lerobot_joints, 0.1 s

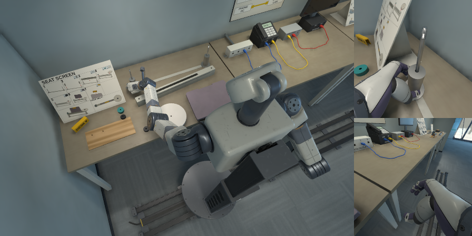R joints -54 14 18 130 -17 -49 105, 250 -431 802, 49 8 -87, 17 -99 0, 60, tips 15 9 124, 24 84 125, 7 84 125, -10 40 66, -21 40 60. L joints 46 8 -28 40 -23 -54 125, 784 288 814, 62 -13 -77, -17 -98 2, 32, tips 15 -23 124, 24 -70 125, 6 -70 125, -10 -43 56, -22 -42 50. Torso joints 749. Base. Camera -175 379 1962, 45 -20 -87, -40 -92 1
{"right_j1.pos": -54.3, "right_j2.pos": 14.1, "right_j3.pos": 18.5, "right_j4.pos": 130.2, "right_j5.pos": -16.6, "right_j6.pos": -49.1, "right_j7.pos": 104.9, "right_grip.pos": 63, "right_thumb_x.pos": 15.0, "right_thumb_y.pos": 9.1, "right_thumb_z.pos": 124.4, "right_index_x.pos": 23.7, "right_index_y.pos": 84.3, "right_index_z.pos": 125.5, "right_middle_x.pos": 6.6, "right_middle_y.pos": 84.3, "right_middle_z.pos": 125.0, "right_ring_x.pos": -9.8, "right_ring_y.pos": 40.0, "right_ring_z.pos": 65.9, "right_little_x.pos": -21.1, "right_little_y.pos": 39.5, "right_little_z.pos": 59.5, "left_j1.pos": 45.5, "left_j2.pos": 8.0, "left_j3.pos": -27.7, "left_j4.pos": 40.0, "left_j5.pos": -22.7, "left_j6.pos": -54.0, "left_j7.pos": 124.8, "left_grip.pos": 33, "left_thumb_x.pos": 14.6, "left_thumb_y.pos": -23.1, "left_thumb_z.pos": 123.9, "left_index_x.pos": 23.7, "left_index_y.pos": -69.5, "left_index_z.pos": 125.2, "left_middle_x.pos": 6.4, "left_middle_y.pos": -69.9, "left_middle_z.pos": 125.2, "left_ring_x.pos": -10.0, "left_ring_y.pos": -43.1, "left_ring_z.pos": 55.7, "left_little_x.pos": -21.8, "left_little_y.pos": -41.6, "left_little_z.pos": 50.5, "t1.pos": 748.7, "forward.pos": 0.0, "left.pos": 0.0, "turn_left.pos": 0.0}

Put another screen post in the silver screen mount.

{"right_j1.pos": -54.2, "right_j2.pos": 14.1, "right_j3.pos": 18.5, "right_j4.pos": 130.2, "right_j5.pos": -16.6, "right_j6.pos": -49.1, "right_j7.pos": 104.9, "right_grip.pos": 63, "right_thumb_x.pos": 14.5, "right_thumb_y.pos": 9.3, "right_thumb_z.pos": 124.4, "right_index_x.pos": 23.7, "right_index_y.pos": 84.6, "right_index_z.pos": 125.5, "right_middle_x.pos": 6.6, "right_middle_y.pos": 84.4, "right_middle_z.pos": 125.1, "right_ring_x.pos": -9.9, "right_ring_y.pos": 40.0, "right_ring_z.pos": 65.9, "right_little_x.pos": -21.7, "right_little_y.pos": 39.6, "right_little_z.pos": 59.1, "left_j1.pos": 45.7, "left_j2.pos": 7.8, "left_j3.pos": -27.7, "left_j4.pos": 38.8, "left_j5.pos": -23.0, "left_j6.pos": -53.3, "left_j7.pos": 125.2, "left_grip.pos": 17, "left_thumb_x.pos": 16.4, "left_thumb_y.pos": -51.2, "left_thumb_z.pos": 114.9, "left_index_x.pos": 21.5, "left_index_y.pos": -54.4, "left_index_z.pos": 121.1, "left_middle_x.pos": 5.8, "left_middle_y.pos": -56.4, "left_middle_z.pos": 120.3, "left_ring_x.pos": -9.9, "left_ring_y.pos": -42.7, "left_ring_z.pos": 55.7, "left_little_x.pos": -21.4, "left_little_y.pos": -41.6, "left_little_z.pos": 50.4, "t1.pos": 748.7, "forward.pos": 0.0, "left.pos": 0.1, "turn_left.pos": 0.0}
